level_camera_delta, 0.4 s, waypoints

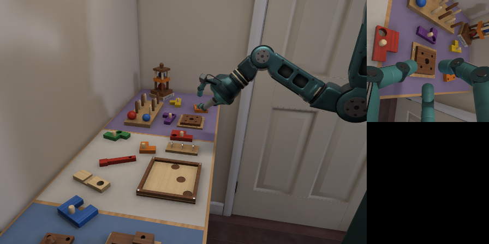R 82 328 808, -51 62 60, 47 -39 79, 34, tips 0 -25 152, 22 13 152, -22 13 152. Base. Camera 477, 2 45 89, 100 -4 0

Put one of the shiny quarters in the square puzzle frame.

R509546436502449503501t500500500i500500500m500500500 B498500500
